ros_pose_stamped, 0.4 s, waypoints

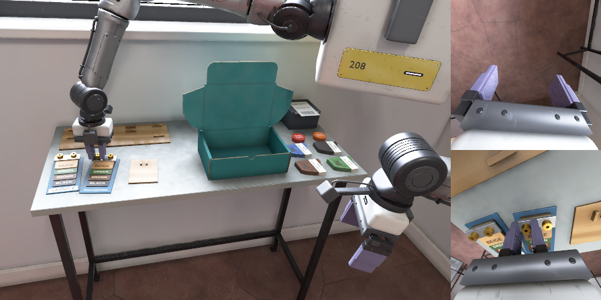R 210 -710 838, 0 0 -100, -33 94 0, 20. L 442 -35 963, 2 -16 -99, -100 -9 0, 94. Base. Camera 900 -199 1395, -82 -16 -54, -25 97 8
right_pose: {position: {x: 0.2103, y: -0.7097, z: 0.8385}, orientation: {x: -0.170, y: 0.985, z: -0.001, w: 0.001}}
right_gripper: {position: 0.0201}
left_pose: {position: {x: 0.4420, y: -0.0353, z: 0.9632}, orientation: {x: 0.735, y: -0.673, z: 0.059, w: 0.053}}
left_gripper: {position: 0.0940}
base: {forward: 0.0000, left: 0.0000, turn_left: 0.000}

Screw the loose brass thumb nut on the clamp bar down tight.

right_pose: {position: {x: 0.2099, y: -0.7097, z: 0.8386}, orientation: {x: -0.590, y: 0.808, z: 0.000, w: 0.000}}
left_pose: {position: {x: 0.4420, y: -0.0352, z: 0.9631}, orientation: {x: 0.735, y: -0.673, z: 0.059, w: 0.052}}
base: {forward: 0.0002, left: 0.0001, turn_left: 0.000}
